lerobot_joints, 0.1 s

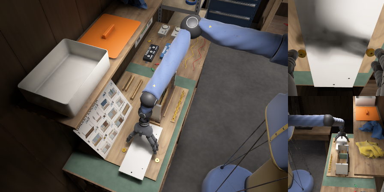R joints 94 15 -124 88 -41 8 -4, 804 76 95, 2 28 -96, -98 17 3, 152, tips 0 -92 176, 15 91 178, -15 90 178. Torso joints 901. Base. Camera 660 635 1332, 14 -59 -79, -98 -21 -1
{"j1.pos": 94.2, "j2.pos": 14.8, "j3.pos": -123.6, "j4.pos": 88.2, "j5.pos": -41.5, "j6.pos": 8.0, "j7.pos": -4.5, "grip.pos": 100, "thumb_x.pos": 0.0, "thumb_y.pos": -92.4, "thumb_z.pos": 176.4, "index_x.pos": 15.2, "index_y.pos": 91.0, "index_z.pos": 177.5, "middle_x.pos": -15.2, "middle_y.pos": 90.4, "middle_z.pos": 177.8, "t1.pos": 900.9, "forward.pos": 0.0, "left.pos": 0.0, "turn_left.pos": 0.0}

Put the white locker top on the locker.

{"j1.pos": 94.4, "j2.pos": 13.9, "j3.pos": -124.0, "j4.pos": 88.7, "j5.pos": -41.9, "j6.pos": 6.1, "j7.pos": -4.3, "grip.pos": 100, "thumb_x.pos": 0.0, "thumb_y.pos": -92.4, "thumb_z.pos": 176.3, "index_x.pos": 15.2, "index_y.pos": 90.9, "index_z.pos": 177.6, "middle_x.pos": -15.2, "middle_y.pos": 90.3, "middle_z.pos": 177.9, "t1.pos": 901.0, "forward.pos": 0.0, "left.pos": 0.0, "turn_left.pos": 0.0}
